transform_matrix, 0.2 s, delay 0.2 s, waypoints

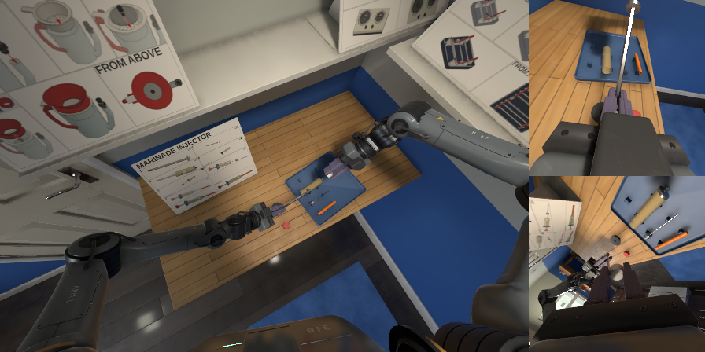R 436 -286 236, -20 62 -76, -31 -77 -56, 25. L 355 -97 107, 26 -84 -47, -95 -30 0, 7. Base. Head -9 69. Camera 215 -8 873, 36 -5 -93, -15 -99 0
right matrix: 0.931 -0.306 -0.198 0.436 -0.121 -0.772 0.624 -0.286 -0.344 -0.557 -0.756 0.236; gripper: 0.025
left matrix: 0.143 -0.954 0.265 0.355 -0.450 -0.301 -0.841 -0.097 0.882 0.001 -0.472 0.107; gripper: 0.007
base: 0.000 0.000 0.000
head: -0.149 1.202

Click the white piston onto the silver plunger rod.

right matrix: 0.958 -0.176 -0.226 0.404 0.042 -0.693 0.719 -0.245 -0.284 -0.699 -0.657 0.236; gripper: 0.000
left matrix: 0.146 -0.953 0.265 0.356 -0.455 -0.302 -0.838 -0.098 0.879 0.002 -0.478 0.108; gripper: 0.000
head: -0.148 1.201
